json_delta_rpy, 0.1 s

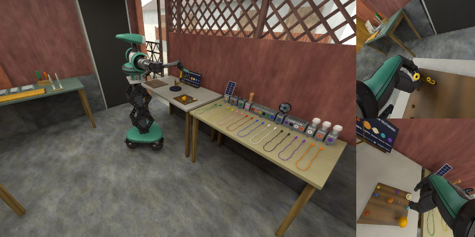R 500 -316 1071, 0 0 -100, 100 2 0, 20, tips 15 22 125, 15 72 125, 6 43 74, -10 40 66, -21 39 60. L 181 531 823, -3 5 -100, 83 -55 -5, 15, tips 16 -32 124, 24 -63 125, 6 -62 125, -10 -40 60, -21 -40 55. Base. Camera -320 -1976 1659, 34 78 -53, 92 -40 -1

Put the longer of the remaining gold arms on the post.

{"left": {"position": {"x": -0.4, "y": -0.2, "z": 6.3}, "rotation": {"roll": 0.1, "pitch": -0.2, "yaw": -0.5}, "grip": 0.01, "ring": {"ring_x": 0.1, "ring_y": -0.4, "ring_z": -1.3}}}
